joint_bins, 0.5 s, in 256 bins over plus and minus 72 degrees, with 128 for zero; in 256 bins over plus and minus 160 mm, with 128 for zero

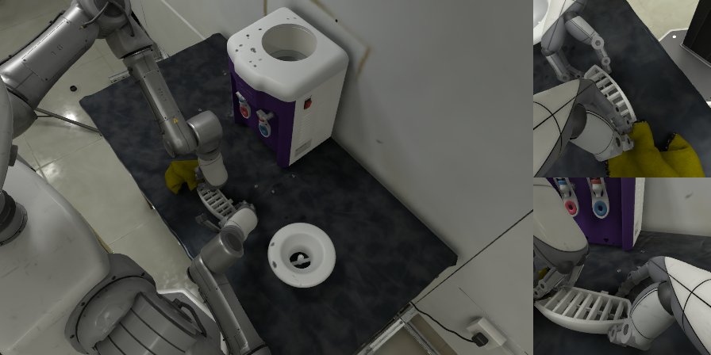R joints 8 33 -64 121 -17 -60 103, 442 -25 30, 11 56 -82, 98 -19 0, 39, tips 14 22 134, 25 77 136, 7 78 136, -12 71 131. L joints 90 36 -122 118 75 -38 4, 459 103 54, -1 50 -86, 16 85 50, 0, tips 16 -38 135, 25 -53 135, 2 -52 136, -11 -50 131. Torso joints 763. Base. Camera 100 -424 1088, 41 32 -85, 64 -77 1

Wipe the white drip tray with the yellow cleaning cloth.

128 128 128 128 128 128 128 58 128 128 128 128 128 128 128 128 128 128 128 128 128 127 128 128 128 128 129 0 128 128 128 128 128 128 128 128 128 128 128 128 128 128 128 128
